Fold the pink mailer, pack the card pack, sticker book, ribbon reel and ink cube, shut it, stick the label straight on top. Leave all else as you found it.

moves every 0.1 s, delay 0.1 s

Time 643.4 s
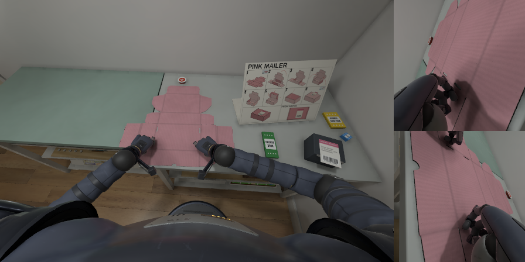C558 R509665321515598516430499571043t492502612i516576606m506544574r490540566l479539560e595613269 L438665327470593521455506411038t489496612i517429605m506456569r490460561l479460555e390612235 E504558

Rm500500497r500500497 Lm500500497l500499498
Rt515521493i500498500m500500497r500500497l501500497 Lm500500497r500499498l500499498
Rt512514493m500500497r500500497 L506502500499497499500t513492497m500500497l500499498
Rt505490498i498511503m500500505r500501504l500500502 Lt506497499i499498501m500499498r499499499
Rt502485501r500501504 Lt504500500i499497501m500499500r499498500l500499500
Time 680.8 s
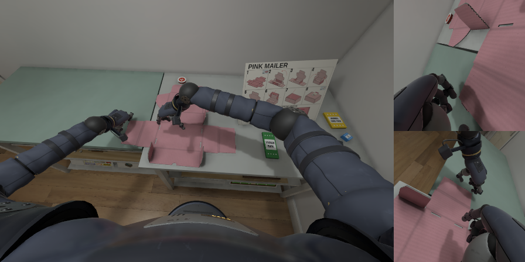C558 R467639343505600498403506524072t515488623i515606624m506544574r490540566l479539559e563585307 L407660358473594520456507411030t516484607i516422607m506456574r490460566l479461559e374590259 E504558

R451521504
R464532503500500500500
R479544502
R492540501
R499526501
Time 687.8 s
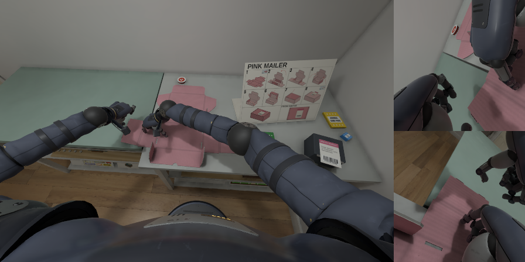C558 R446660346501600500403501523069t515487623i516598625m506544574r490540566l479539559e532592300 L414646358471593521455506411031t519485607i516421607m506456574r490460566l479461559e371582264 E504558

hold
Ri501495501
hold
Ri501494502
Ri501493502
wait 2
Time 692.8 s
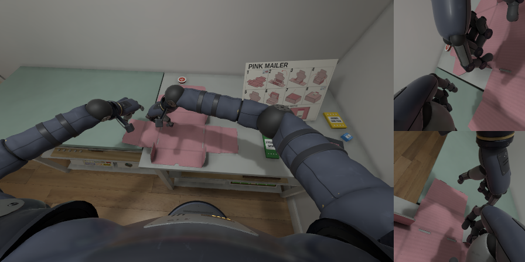C558 R462638345507600503407505538033t516514610i515580611m506544574r490540566l479539559e553583308 L428639355476595520442502419064t515506624i515396624m506456574r490460566l479461559e372581267 E504558

R553499499505517497500t500501498i500499498m501500500r499500500e547500494 L535498491493518498500t500504499
R553500499505517497500e544500491 L535498492493518498500
R553500499505517497500i500501498e540501489 L535499492493518498500
R553500499505516497500m499500500 L536499491493518497500
R553500499505516497500m499500500 L536499491494518497500
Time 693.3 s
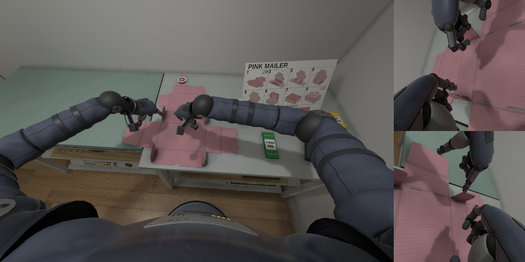C558 R491638344514599510425504566030t516516607i516578608m507544574r490540566l479539559e579584304 L448638350485598514418495443072t515512623i516394624m506456574r490460566l479461559e377583276 E504558

R552500499505517497500 L535499492494517498500
R552502499505516497500 L535499492493517498500
R551507499505515497500e531500481 L535499491493518498500
R551513499504515497500 L537499491494518498500
R550516500504514497500 L542501492494517498500
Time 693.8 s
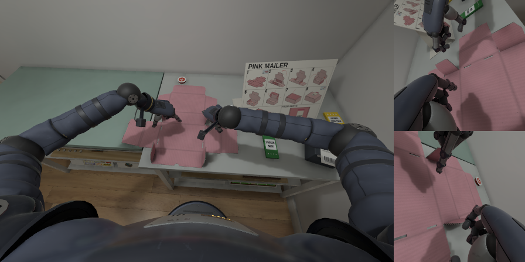C558 R520639344522597514448500585030t516516607i516579608m506544574r490540566l479539559e598585293 L468637345492600506403494475072t515512623i516394624m506456574r490460566l479461559e387587286 E504558

R549519500504513498500 L547504492494515498500
R548521499504513498500 L551509492496511499500
R546524499504512498500e518502479 L552513493498506499500
R534533500503509498500 L551518494
R521539500502506498500 L547524495500500500500
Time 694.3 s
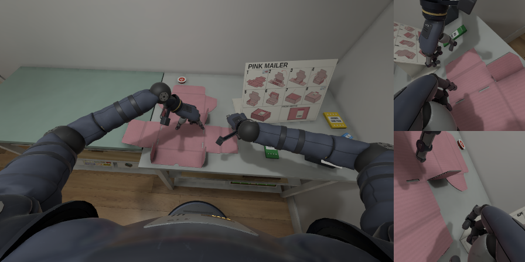C558 R546651344529595515470494595030t516516607i516579608m506544574r490540566l479539559e611587280 L495642341495600499400495496072t515512623i516394624m506456574r490460566l479461559e405594298 E504558

R509527499501503499500 L533536497
R502509500 L517544498
L506536499
L500522499
L499513500
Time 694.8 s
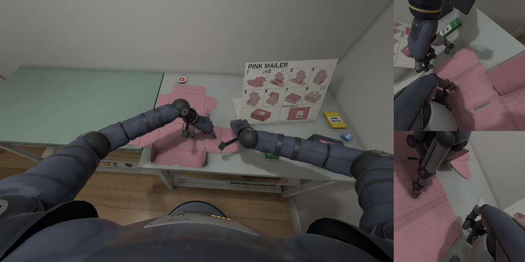C558 R550660344530594515473494596030t516516607i516579608m506544574r490540566l479539559e611591277 L508660340495600499400495496072t515512623i516394624m506456574r490460566l479461559e420602299 E504558

L499512499
hold
hold
L499510500i500501500
L499510500
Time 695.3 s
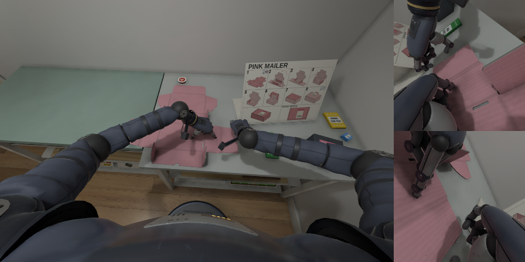C558 R550660344530594515473493596030t516516607i516579608m506544574r490540566l479539559e611591278 L508661340498600500400498496072t515513623i515394624m506456574r490460566l479461559e420604298 E504558

Li500501500
Li501500500
R501501502 Li501499500
R501501503 Lt500498501
hold
R501501502 Li501500500
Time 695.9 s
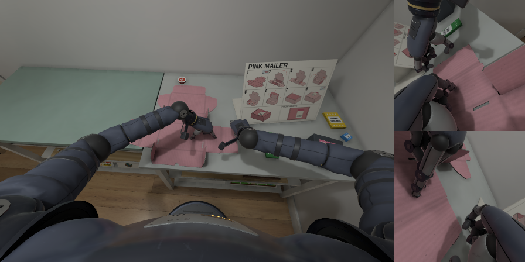C558 R550660344530594515473494596030t516516607i516579608m506544574r490540566l479539559e611591278 L508661340499600500400499496073t515513623i515394624m506456574r490460566l479461559e420604298 E504558

hold
hold
R502511502
R503518503500499500500
R498514503 Lt500498501
R492505502
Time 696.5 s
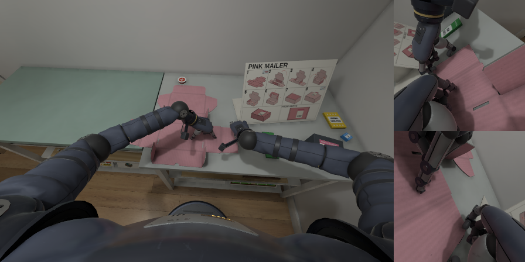C558 R551664345530594515473493596030t515516607i516578608m506544574r490540566l479539559e610593277 L508661340499600500400499496072t515513623i515395624m506456574r490460566l479461559e420604298 E504558

R490504501500500501500
R491503501500500503500t502500500
R493502501500500510500t505500500
R494501501501500516500t507500500e511496490
R496500501501500519500t509500500 Li501498499
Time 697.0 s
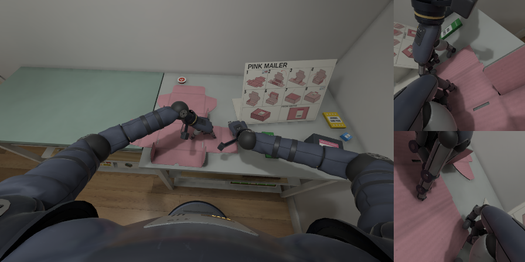C558 R548664346522596516474490596031t510515607i516578607m506544574r490540566l479539559e610594277 L508661340498600500400498496071t515512623i515396624m506456574r490460566l479461559e420604298 E504558

R496499501501500520500t511501500
R495497501502500520500t512501500
R493494501502500519500
R492490501501500513500t512501499 Li502496498
R490487501501500507500t512501499
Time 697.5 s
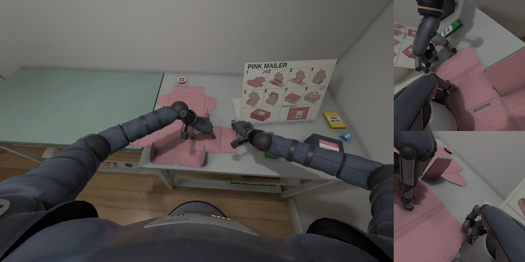C558 R547663346490598518478480595031t512515608i516579608m506544574r490540566l479539559e617591269 L508661340499600500400499496070t515512623i515398625m506456574r490460566l479461559e420604298 E504558

R488485501500500500500t512501499 Li502493497
R486484501499500494500t512501499
R484485502499500489500 Li502492496
R482487502498501485500t512500499e485499525 Li502491496
R481489502498501483500 Li502490496
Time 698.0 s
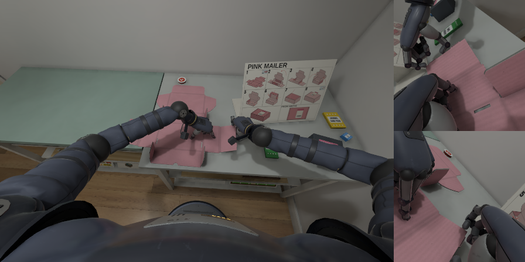C558 R545655346501598518476483595030t514516607i516579608m506544574r490540566l479539559e617589271 L508661341498600501400498495069t515511623i515398625m506456574r490460566l479461559e419604298 E504558

R479491502498500482500 Li502490496
R479493502498500482500 Lt501500500i502489495
R481494502498501484500 Li503489495
R489496501499501490500t511499499 Lt501501500i503488495
R499498500 Li503488495
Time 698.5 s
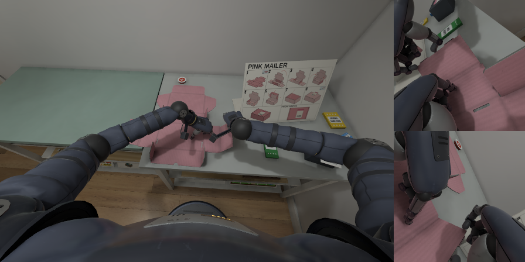C558 R540647347532594515472494596029t516517607i516579608m506544574r490540566l479539559e607589285 L508661341498600500400498495070t515511623i515395624m506456574r490460566l479461559e420604298 E504558

R508499499t509498499 Lt500502500
R512498499 Lt500502499i502491495
R509497500t495499500 Li501494497
Rt490499501 Li501495497
Lt500502500
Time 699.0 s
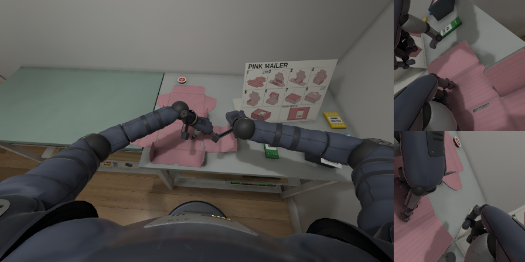C558 R543646346533593515472494596030t523516607i516579608m506544574r490540566l479539559e608587284 L508661340497600500400497495074t515512623i516390622m506456574r490460566l479461559e420604298 E504558

Rt495500500 Li501496498
Li501497498
hold
R501501501 Li501497498
Li502497498
Li502498498
Lt501500500
hold
Li501498499
Rt500499501i500501502 Lt500499501
Rt501496508i499506510
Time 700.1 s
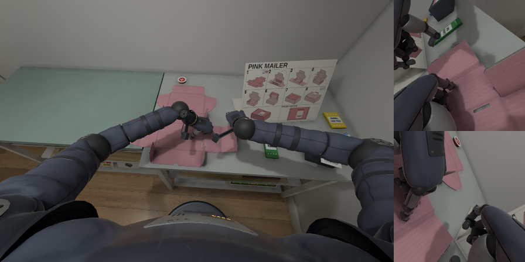C558 R544646345533593515472494596030t516516607i516579608m506544574r490540566l479539559e609587284 L508661340498600500400498495075t515513622i515391622m506456574r490460566l479461559e420604298 E504558

Rt503487515i499516516 Li501498499
Rt499478514i499521513 Li501498499
Rt498479507i501515505 Lt500499501i501499499
Rt498487501i501507500
Ri501503499
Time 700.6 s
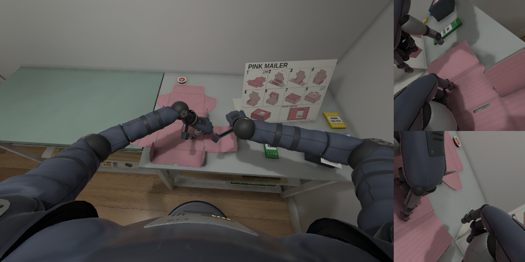C558 R544646345533593515472494596064t516494624i514603625m506544574r490540566l479539559e609587284 L508661340498600500400498495074t515513623i515392623m506456574r490460566l479461559e420604298 E504558

Rt500497500 Lt501498501
hold
hold
R499501500500499500500t500503501i500499500 L498508499
R494498494499492501500t500511502i500491501e505493500 L499501500
